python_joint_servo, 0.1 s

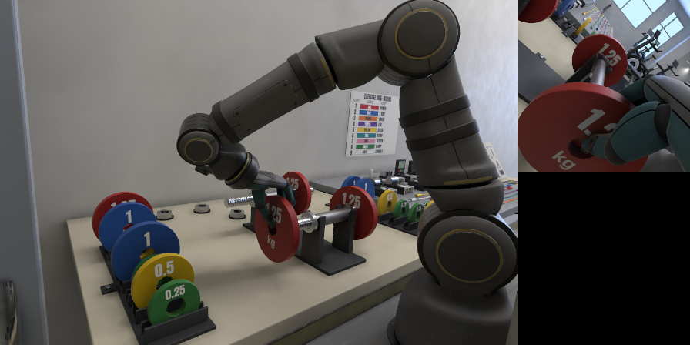R joints -27 13 17 109 -34 103 148, 330 94 116, -4 -28 -96, -12 -95 28, 7, tips 13 27 105, 21 46 105, 7 47 105. Torso joints 452. Base. Camera -88 439 301, 80 -57 -18, -57 -82 4
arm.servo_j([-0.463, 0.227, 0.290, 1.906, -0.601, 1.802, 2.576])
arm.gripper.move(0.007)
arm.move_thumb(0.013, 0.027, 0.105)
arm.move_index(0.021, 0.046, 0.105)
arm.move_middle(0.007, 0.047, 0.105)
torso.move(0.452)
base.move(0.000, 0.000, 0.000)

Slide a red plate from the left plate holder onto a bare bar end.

arm.servo_j([-0.454, 0.210, 0.284, 1.924, -0.607, 1.796, 2.565])
arm.gripper.move(0.000)
arm.move_thumb(0.019, 0.058, 0.090)
arm.move_index(0.017, 0.031, 0.098)
arm.move_middle(0.005, 0.038, 0.100)
